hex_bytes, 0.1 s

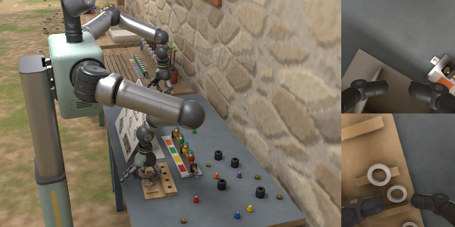R -112 989 1307, -3 100 -1, -100 -3 -1, 27, tips 0 -24 128, 23 103 129, 0 21 131, -23 100 132. L -42 806 1844, 0 100 0, 70 0 -71, 21, tips 0 21 129, 23 -102 130, 0 -18 131, -23 -102 130. Base. Camera 1006, 0 45 89, 100 0 0

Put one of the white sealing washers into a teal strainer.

800801820800800800C7E800800800800800800800800800800800800800800800800800800D47800800800800800800800800800800800800800800800
